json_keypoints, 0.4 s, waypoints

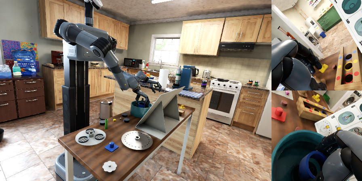R 463 200 78, 0 0 -100, 70 72 0, 52, tips 17 11 124, 27 80 124, 6 80 124, -13 42 57. L 475 458 157, 37 21 -90, -85 -32 -42, 29, tips 17 -24 124, 26 -70 125, 6 -69 124, -13 -40 66. Camera 955 -721 451, -51 83 -24, 84 54 9
{"right": {"points": [462.9, 199.4, 197.8, 438.1, 173.6, 77.7, 488.4, 225.6, 78.0], "thumb": [16.6, 11.4, 123.6], "index": [26.6, 80.3, 124.4], "middle": [5.6, 80.0, 124.4], "ring": [-13.5, 41.9, 56.9]}, "left": {"points": [430.4, 432.2, 265.2, 453.7, 449.7, 146.2, 495.6, 465.3, 166.9], "thumb": [16.7, -23.6, 123.9], "index": [25.6, -69.5, 125.1], "middle": [5.6, -69.3, 124.4], "ring": [-13.1, -39.8, 66.5]}}

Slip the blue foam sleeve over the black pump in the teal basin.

{"right": {"points": [462.0, 199.2, 194.0, 442.8, 177.2, 74.0, 483.0, 218.8, 73.9], "thumb": [17.8, 30.6, 121.5], "index": [25.7, 71.4, 123.5], "middle": [5.6, 68.9, 122.2], "ring": [-13.3, 41.5, 57.2]}, "left": {"points": [430.2, 432.3, 265.1, 453.4, 449.8, 146.0, 495.7, 465.5, 166.9], "thumb": [16.8, -23.4, 123.9], "index": [26.1, -69.5, 125.1], "middle": [5.6, -69.2, 124.4], "ring": [-13.3, -39.8, 66.6]}}
